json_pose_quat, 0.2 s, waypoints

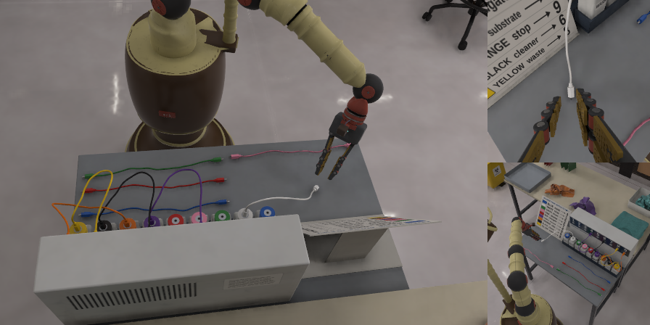R 463 558 798, 44 -21 -87, -45 -89 -1, 27. Base. Camera 1243 291 1904, -57 1 -82, -10 99 8
{"arm": {"position": [0.463, 0.558, 0.798], "rotation": [0.054, 0.942, -0.223, 0.245], "gripper": 0.027}, "base": [0.000, 0.000, 0.000]}

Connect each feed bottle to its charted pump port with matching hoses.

{"arm": {"position": [0.484, 0.544, 0.772], "rotation": [0.059, 0.939, -0.222, 0.257]}}
